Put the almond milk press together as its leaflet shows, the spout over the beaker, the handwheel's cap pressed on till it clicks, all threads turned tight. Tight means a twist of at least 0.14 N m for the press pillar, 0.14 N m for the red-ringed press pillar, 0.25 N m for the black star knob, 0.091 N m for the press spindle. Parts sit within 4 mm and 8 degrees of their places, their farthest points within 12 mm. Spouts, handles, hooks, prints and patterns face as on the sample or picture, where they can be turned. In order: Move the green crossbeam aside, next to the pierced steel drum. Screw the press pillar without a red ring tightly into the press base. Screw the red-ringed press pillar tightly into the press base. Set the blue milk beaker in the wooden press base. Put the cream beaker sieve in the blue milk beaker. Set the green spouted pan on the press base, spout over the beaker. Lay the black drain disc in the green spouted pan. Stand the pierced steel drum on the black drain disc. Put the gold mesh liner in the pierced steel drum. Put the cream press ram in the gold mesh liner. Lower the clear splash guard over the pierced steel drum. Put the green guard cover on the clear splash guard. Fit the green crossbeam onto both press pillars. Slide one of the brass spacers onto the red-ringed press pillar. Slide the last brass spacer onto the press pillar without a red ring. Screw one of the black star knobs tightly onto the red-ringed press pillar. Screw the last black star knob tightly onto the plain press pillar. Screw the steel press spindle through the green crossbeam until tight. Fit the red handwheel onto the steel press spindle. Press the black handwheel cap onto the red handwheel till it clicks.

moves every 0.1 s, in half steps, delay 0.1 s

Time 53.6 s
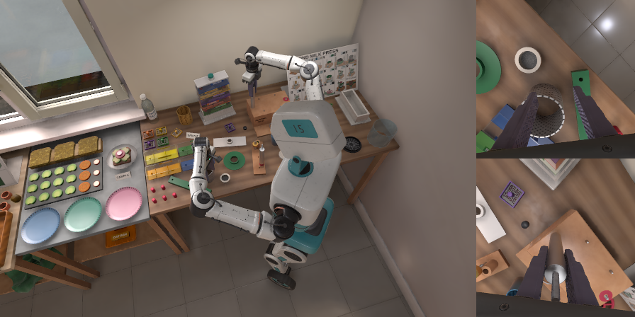C557 R509791552500600500562500579025e575724516 L450817435500600500463500407057e457742361

R500500500501604501500
R500500500501604501500
R500500500501604501500
R500500500500604500500
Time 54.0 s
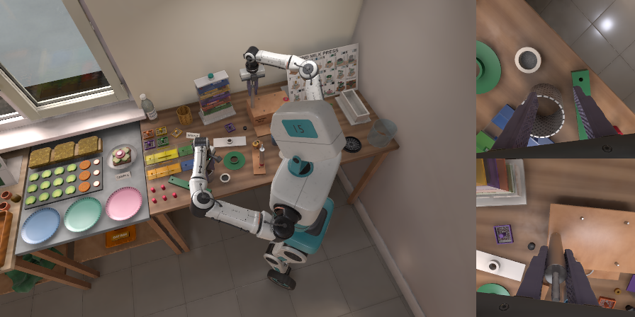C557 R509791552500600500599500512025e574722515 L450817435500600500463500407057e457742361

R500500500500604500500e496490493
R500500500500604500500e503500500
R501500501500604500500
R501500501500604500500e500500500
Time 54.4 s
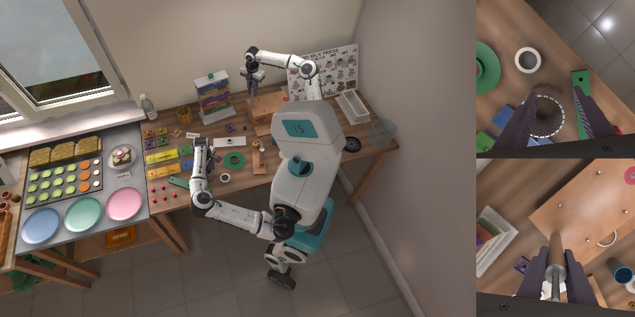C557 R509791552500600500579500438025e573720513 L450816435500600500463500407057e457742361

R500500500500604500500e501502501
R500500500500604500500
R500500500500604500500
R500500500500596500510e493488490
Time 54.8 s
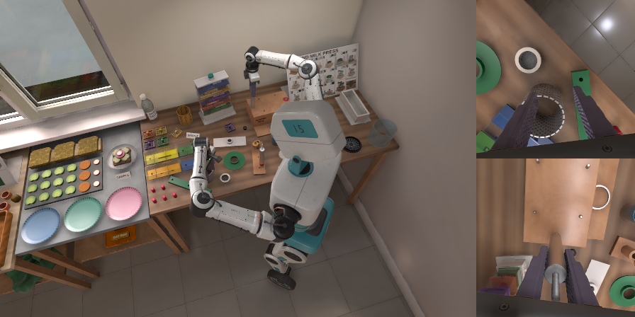C557 R509792552500600500512500401025e573719512 L450817435500600500463500407057e457742361

R501500501500560500500
R501500501500522500500
hold
hold
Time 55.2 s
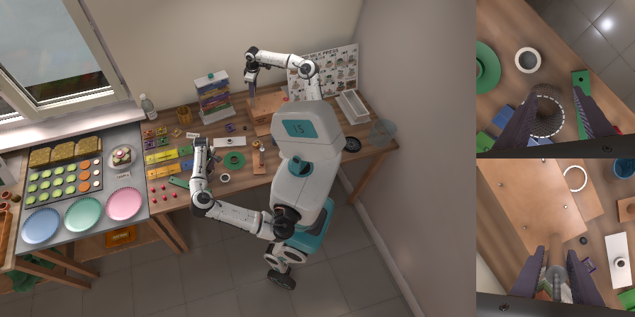C557 R510792552500600500465500406035e572717511 L450817435500600500463500407057e457742361

hold
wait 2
R499500499500456500500
R499500499500412500500
R500502500500398500500
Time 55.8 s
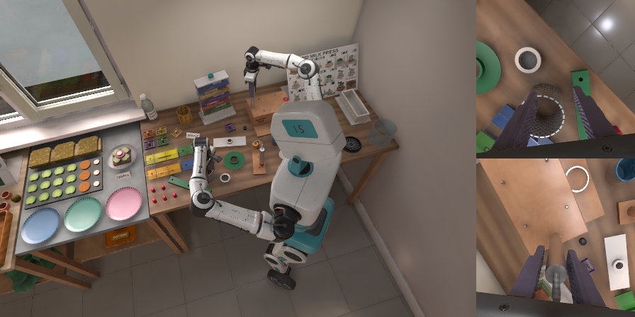C557 R509791552500600500488500401035e573718512 L450817435500600500463500407057e457742361

R501502501501396499500
R500500500501396499500e509518513
R500498500500396500500
R501500501500396500500
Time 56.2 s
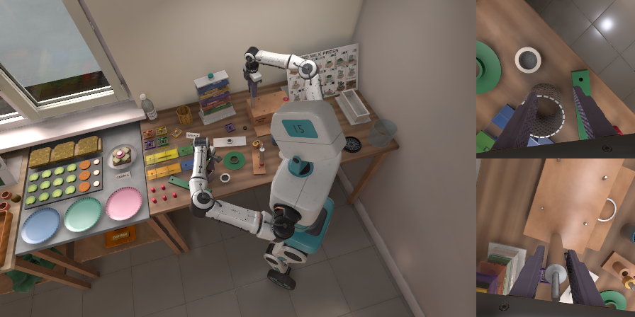C557 R509791552500600500561500421035e574722515 L450816435500600500463500407057e457742361

R500500500500396500500
R499500499500396500500
R500500500500396500500
R500502500500396500500e507516510
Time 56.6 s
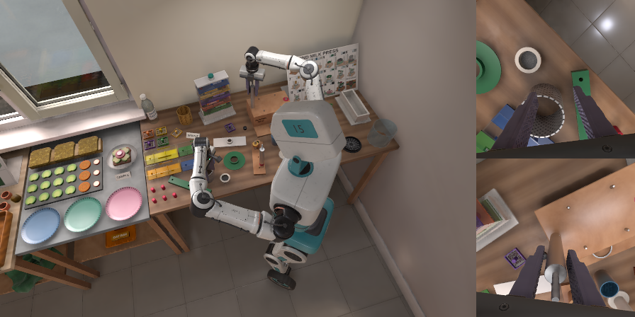C557 R509791552500600500598500478035e575723516 L450817435500600500463500407057e457742361

R500502500500396500500
R500500500500396500500
R500500500500398500500
R500500500500398500500
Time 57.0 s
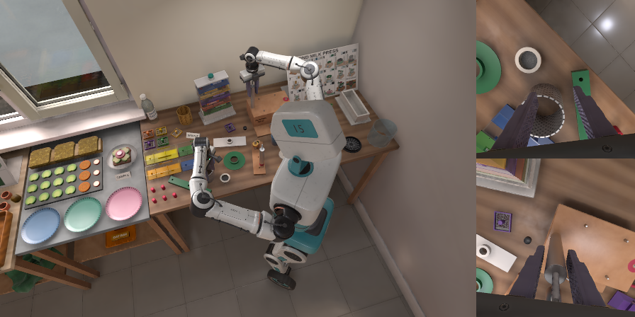C557 R509792552500600500584500554035e576726517 L450817435500600500463500407057e457742361

R500500500500396500500e504514507
R500500500500396500500
R500500500500396500500
R500500500500396500500
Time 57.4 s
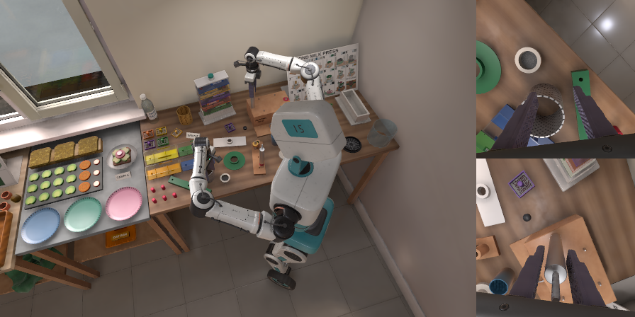C557 R509792552500600500522500598035e577729519 L450817435500600500463500407057e457742361

R500500500500396500500e503514506
R500500500500396500500
R500500500500396500500
R500500500500396500500
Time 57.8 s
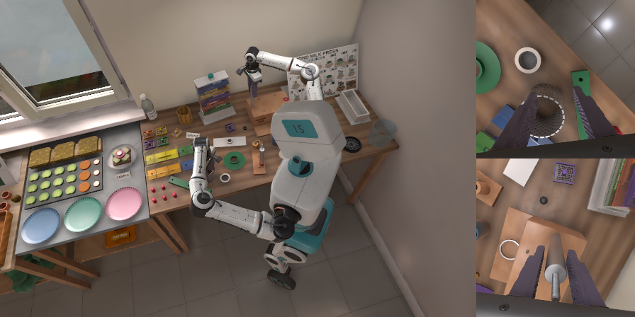C557 R509792552500600500446500584035e577731520 L450817435500600500463500407057e457742361

R500500500500396500500
R500500500500396500500
R500500500501396499500
R500500500501396499500
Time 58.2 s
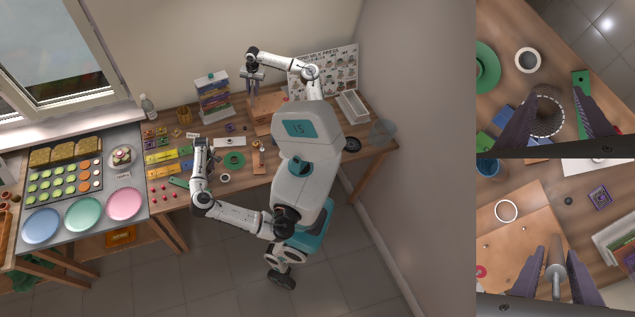C557 R510792552500600500401500512035e577732520 L450817435500600500463500407057e457742361

R500500500500396500500
R500500500500396500500
R500500500500404500500
R500500500500440500500
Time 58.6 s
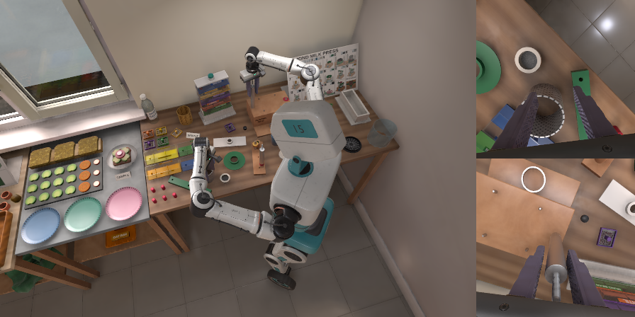C557 R510792552500600500416500446035e577732520 L450817435500600500463500407057e457742361

hold
hold
R500500500500500500485
hold
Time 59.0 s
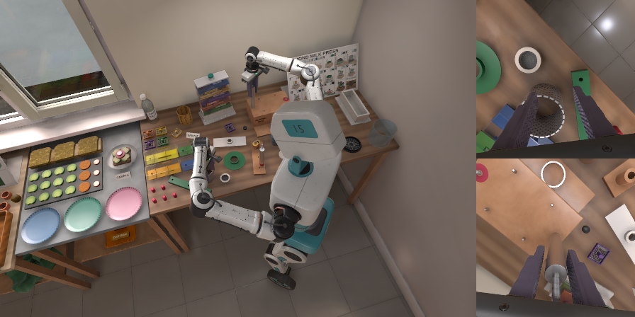C557 R510792552500600500433500426035e577733521 L450817435500600500463500407057e457742361

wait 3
R500500500500500500492
hold
hold
R500500500500544500500
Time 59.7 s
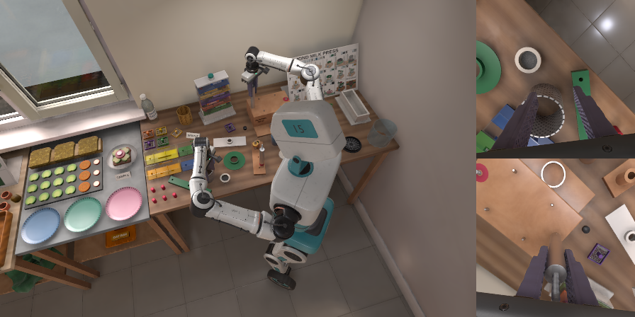C557 R509792552500600500433500425026e577733521 L450817435500600500463500407057e457742361

R500500500500588500500
R500500500500602500500e499496499
R500500500500602500500
R500500500500604500500
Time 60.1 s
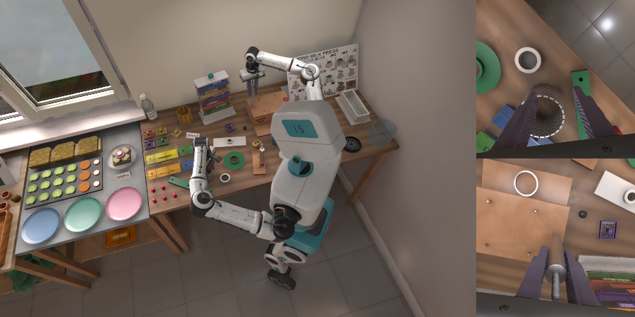C557 R509792552500600500401500487026e577731520 L450817435500600500463500407057e457742361

R500500500500604500500
R500500500500604500500e499496499
R500500500500604500500
R500500500499604501500
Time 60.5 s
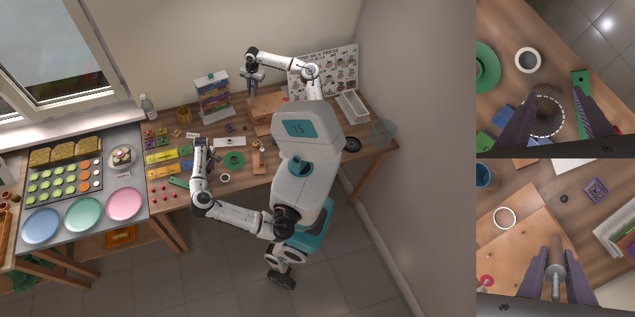C557 R509792552500600500415500553026e577730519 L450816435500600500463500407057e457742361

R500500500499604501500
R500500500499604501500
R500500500499604501500
R500500500499604501500e500494497
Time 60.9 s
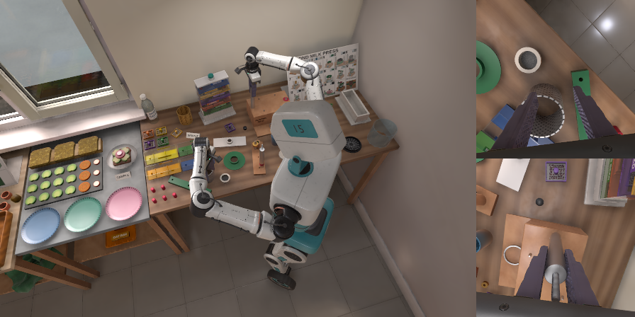C557 R509792552500600500478500597026e576727518 L450817435500600500463500407057e457742361

R500500500501604501500
R500500500501604501500
R500500500501604501500
R500500500501604501500e500492494
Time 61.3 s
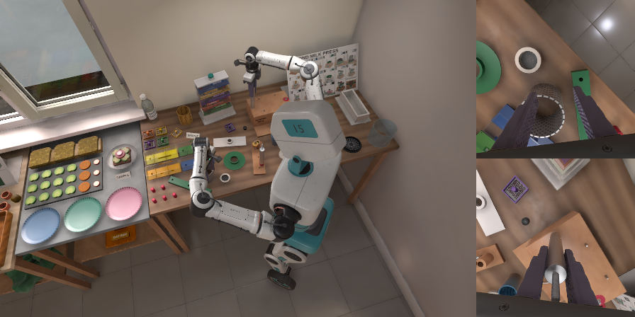C557 R509792552501600500561500579026e575724516 L450817435500600500463500407057e457742361

R500500500501604501500
R500500500501604501500
R500500500501604501500
R500500500501604501500
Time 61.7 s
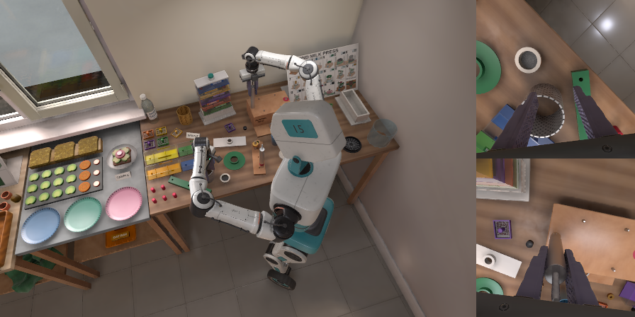C557 R509792552500600499599500512026e574722515 L450817435500600500463500407057e457742361

R500500500501600501500e499490496
R500500500501574501500
R500500500501548501500
R500500500503536500500
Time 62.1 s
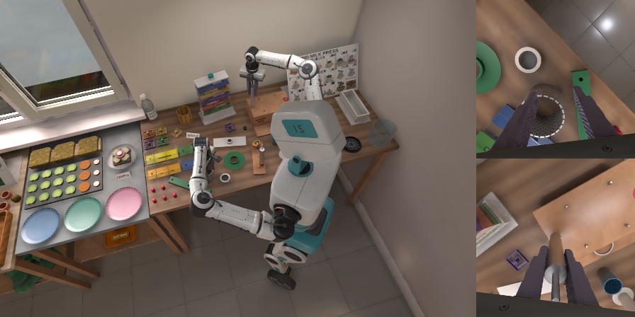C557 R509792552500600499592500460026e574721514 L450816435500600500463500407057e457742361

R500500500501534499500
R500500500500534500500
R500500500503540500500e504502502
R500500500501564499500
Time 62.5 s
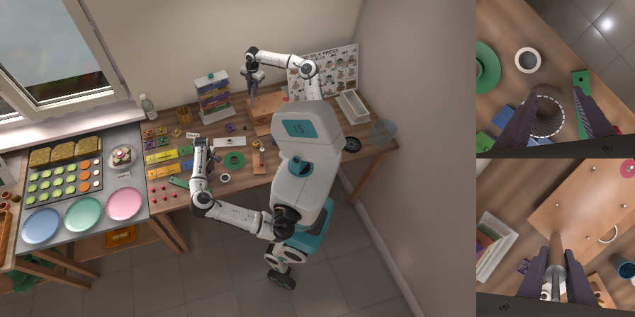C557 R509792552500600500577500436026e573719513 L450817435500600500463500407057e457742361

R500500500500584500500e499496499
R500500500501572499500e503500500
R500500500501548499500e504506504
R500500500501536499500
